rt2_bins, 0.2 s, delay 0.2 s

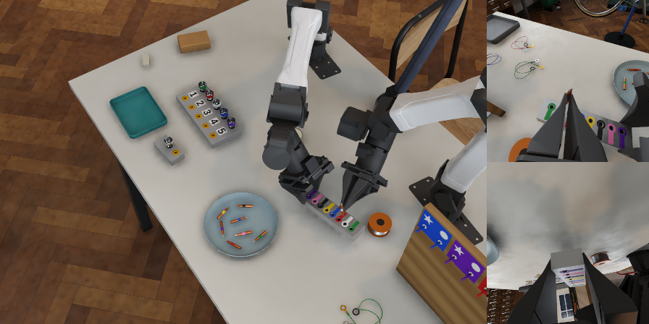R 337 132 45, -23 60 -77, -95 -30 6, 40. L 311 231 120, 70 49 -51, 46 -87 -19, 5. Camera 764 709 1162, -24 -53 -81, -89 45 -2

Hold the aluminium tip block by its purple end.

0 127 127 128 128 128 128 153 128 128 128 128 128 128 255
